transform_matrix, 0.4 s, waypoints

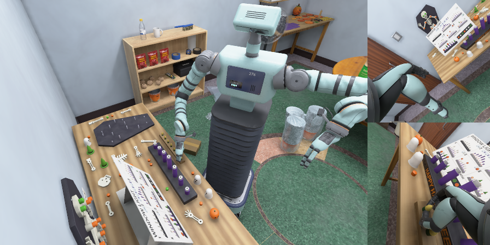R 393 -216 17, 0 0 -100, 96 26 0, 4, tips 15 25 91, 15 48 92, 5 36 62. L 419 350 372, 0 0 -100, -91 42 0, 81, tips 13 10 103, 18 -89 104, 3 -90 105. Base. Camera 1057 179 957, -67 -37 -65, -47 88 -2
right matrix: -0.265 0.964 0.001 0.393 0.964 0.265 -0.004 -0.216 -0.004 0.000 -1.000 0.017; gripper: 0.004; thumb: 0.015 0.025 0.091; index: 0.015 0.048 0.092; middle: 0.005 0.036 0.062
left matrix: -0.421 -0.907 -0.004 0.419 -0.907 0.421 0.000 0.350 0.002 0.003 -1.000 0.372; gripper: 0.081; thumb: 0.013 0.010 0.103; index: 0.018 -0.089 0.104; middle: 0.003 -0.090 0.105
base: 0.000 0.000 0.000

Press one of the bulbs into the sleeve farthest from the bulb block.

right matrix: -0.273 0.962 -0.003 0.395 0.962 0.273 0.004 -0.215 0.005 -0.002 -1.000 0.038; gripper: 0.000; thumb: 0.016 0.030 0.089; index: 0.016 0.044 0.090; middle: 0.005 0.037 0.058
left matrix: -0.421 -0.907 -0.004 0.419 -0.907 0.421 -0.001 0.350 0.003 0.003 -1.000 0.372
